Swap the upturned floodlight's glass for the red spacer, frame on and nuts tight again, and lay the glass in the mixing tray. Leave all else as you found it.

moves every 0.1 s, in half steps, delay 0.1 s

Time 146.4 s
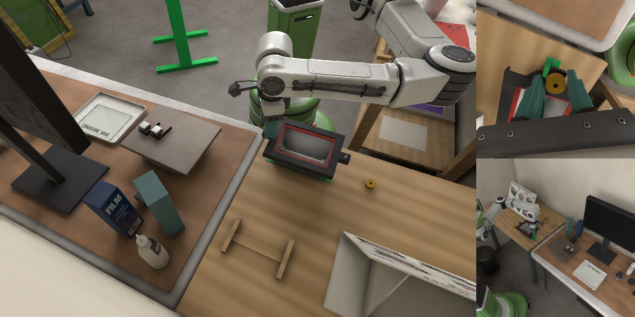C555 R516644375500600499487501599034e597588360

R500500500502406501500e500496500
R500500500500386500500
R499500502498386499500e500488500
R501502503500386500500
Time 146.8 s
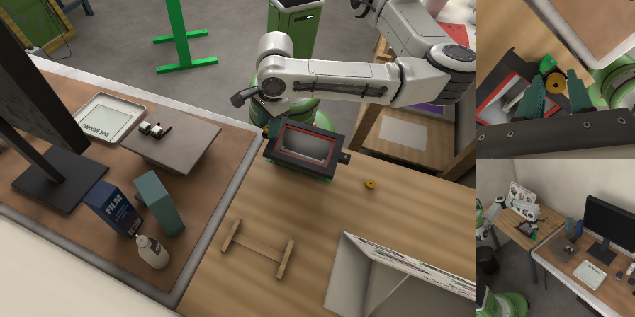C555 R516644375500600500438500578034e597587359

R500498500500386500500e502490501
R500498500500386500500
R500498500500386500500
R500500500500386500500e500494500
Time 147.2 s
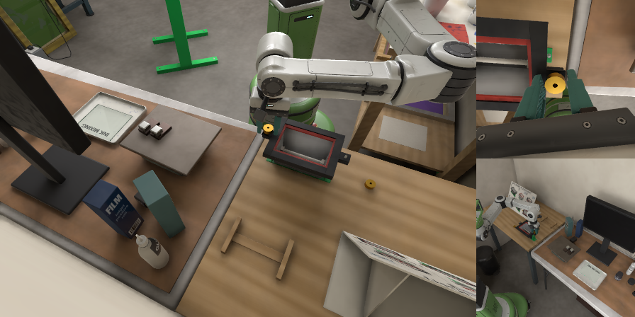C555 R516644375500600500400500507034e597586360

R500500500500384500500
R500500500500384500500e502488501
R500500500500386500500
R500498500500386500500
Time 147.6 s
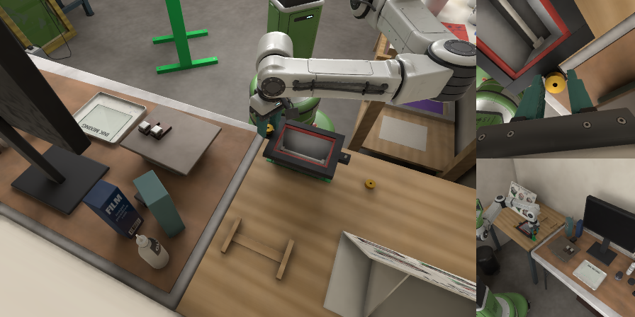C555 R516644375500600500428500430034e597585360

R499498502500386500500e500494500
R500500500500386500500
R500500500500386500500e497488501
R500500500500386500500
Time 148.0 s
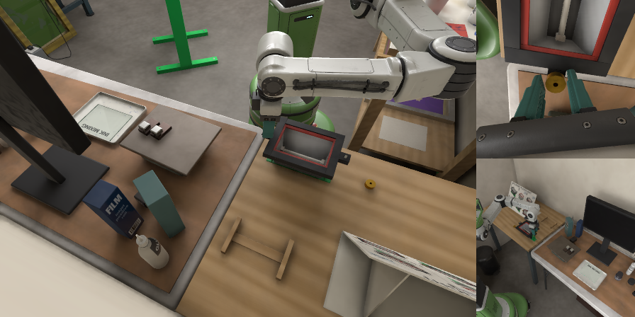C555 R516644375500600500503500400034e597583360

R500498500500386500500e499484502
R499498502500384500500
R500498500500384500500e497490501
R500500500500386500500e502490501
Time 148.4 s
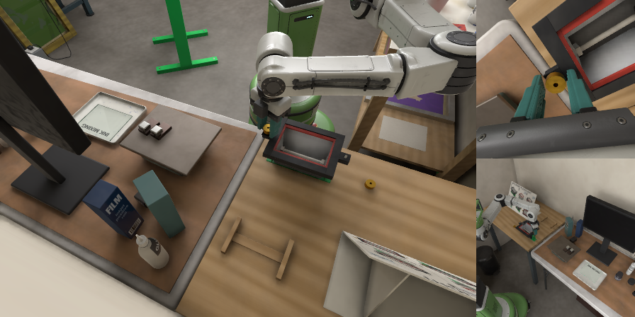C555 R516644375500600500576500436034e597581360

R500500500500386500500
R500500500500386500500e504486501
R500500500499386502500
R500498500499386502500e501484503
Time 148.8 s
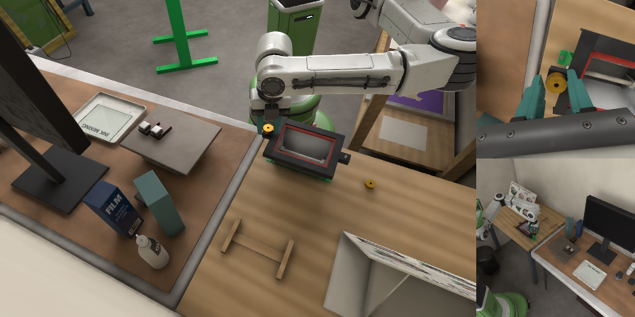C555 R516644375500600500599500513034e597578360

R502500501500384500466
R500500500500384500500e499486502
R499500502500400500500
R499498502500478500500e497494501
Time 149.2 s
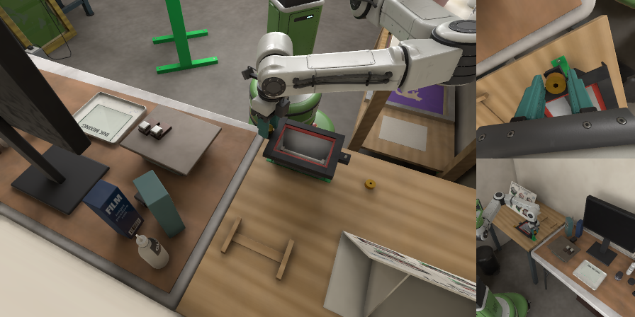C555 R516644375500600500556500583032e597576361

R500498500500562500500
R500498500500606500500e501514498
R500498500500616500500e501514498
R500498500500616500500
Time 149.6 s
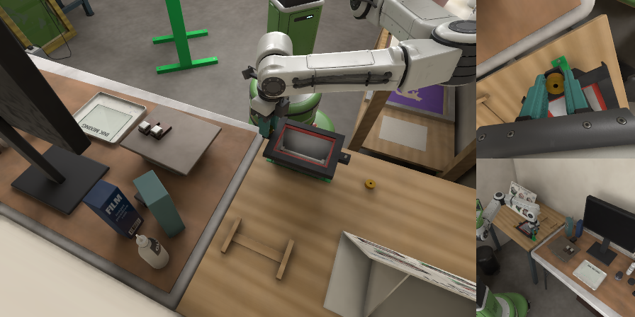C555 R516644375500600500573500568026e597577361

R500498500500614500500e503510499
R498498499500614500500
R498498499500614500500e496512499
R498498499500614500500
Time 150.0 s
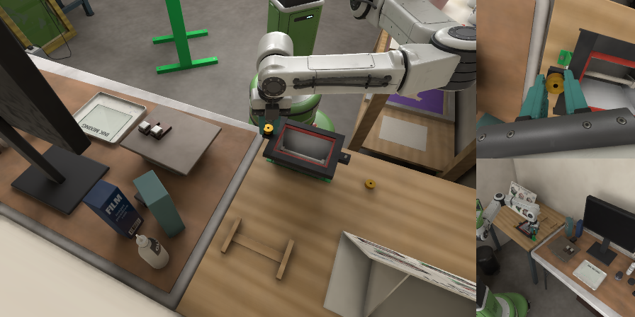C555 R516644375500600500600500491026e597579360

R498498499500616500500e498508499
R498498499500616500500
R498498499500614500500e498506499
R498498499500614500500
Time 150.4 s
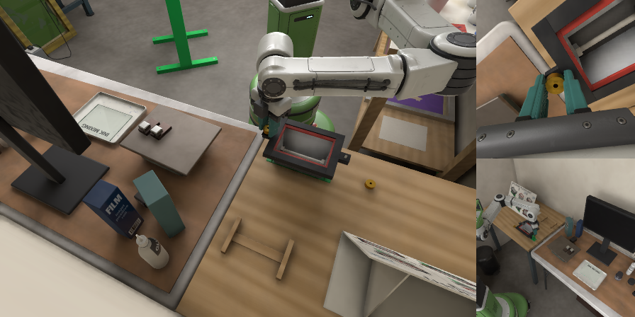C555 R517644375500600500560500420026e598582360

R498498499500616500500e498506499
R498498499500616500500
R497498501500614500500e503506499
R497498501500614500500
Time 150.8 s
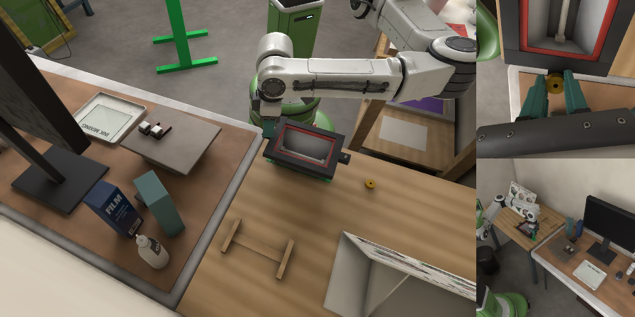C555 R517644375500600500481500402026e597584360

R497498501500614500500e498506499
R497498501500616500500
R497498501500616500500e498506499
R497498501502614501500
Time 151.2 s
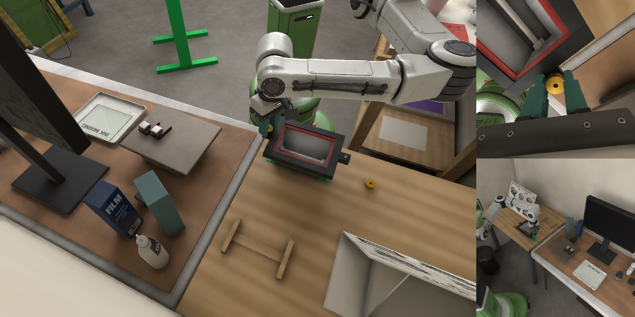C555 R517644375500600500414500448026e597585360

R497498501502614501500e500504500
R499498502500614500500
R499498502500616500500e500500500
R499498502500616500500
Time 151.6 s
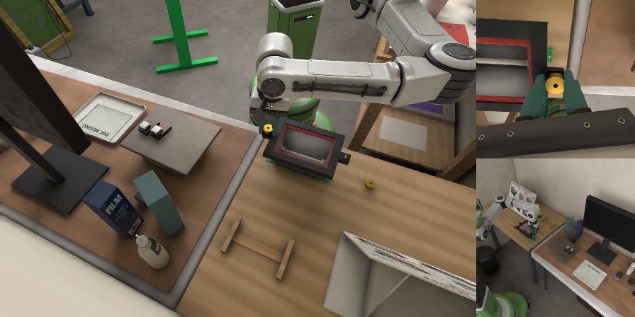C555 R516644375500600500404500528026e597587360

R499498502500614500510e500502500
R499498502500614500508
R499498502500608500500e500502500
R499498502500570500500
